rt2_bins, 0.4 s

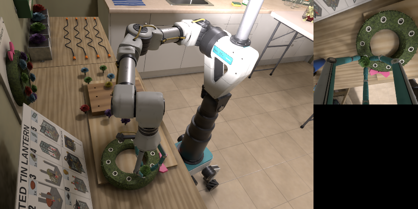R 547 217 88, -1 9 -100, -82 -58 -4, 37, tips 0 -27 199, 18 11 198, -23 13 199. Camera 790 522 772, -45 -57 -68, -85 50 14

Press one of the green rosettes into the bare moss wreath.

0 128 128 121 128 128 128 224 128 128 128 128 128 128 128 128 128
